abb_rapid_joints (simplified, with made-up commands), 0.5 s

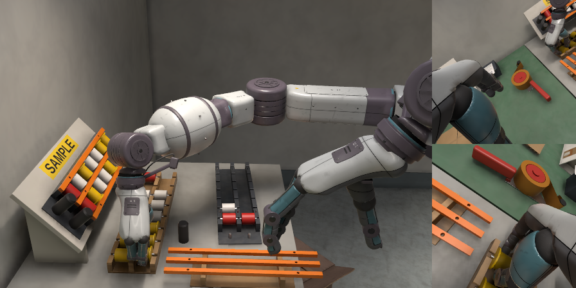R joints 123 12 -93 60 109 -72 -47, 863 80 42, 0 -25 -97, -3 97 -25, 13, tips 22 34 153, 23 81 155, 9 54 86. L joints 91 83 -16 130 88 -99 42, 520 398 334, 0 0 -100, -100 0 0, 119, tips 22 14 152, 30 -130 154, 6 -130 154. Torso joints 349. Base. Camera 654 929 726, 4 -91 -42, -100 -4 0
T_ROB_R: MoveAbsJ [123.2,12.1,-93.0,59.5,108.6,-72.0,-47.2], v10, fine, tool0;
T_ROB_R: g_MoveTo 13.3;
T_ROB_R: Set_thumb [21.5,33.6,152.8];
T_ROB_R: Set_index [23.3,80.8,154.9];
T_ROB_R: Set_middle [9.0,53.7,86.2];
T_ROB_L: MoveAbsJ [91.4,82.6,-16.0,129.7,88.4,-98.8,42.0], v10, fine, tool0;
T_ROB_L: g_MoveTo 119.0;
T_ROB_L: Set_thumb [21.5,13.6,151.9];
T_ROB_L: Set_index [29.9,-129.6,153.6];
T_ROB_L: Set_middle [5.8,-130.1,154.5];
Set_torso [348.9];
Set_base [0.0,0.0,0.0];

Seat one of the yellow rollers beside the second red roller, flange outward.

T_ROB_R: MoveAbsJ [125.8,19.9,-90.5,70.6,110.6,-72.0,-44.2], v150, fine, tool0;
T_ROB_R: g_MoveTo 0.0;
T_ROB_R: Set_thumb [22.4,41.1,151.1];
T_ROB_R: Set_index [24.4,72.9,153.1];
T_ROB_R: Set_middle [9.0,53.6,80.3];
T_ROB_L: MoveAbsJ [91.9,81.9,-16.1,129.8,88.1,-99.5,42.2], v10, fine, tool0;
Set_base [0.1,-0.1,0.0];
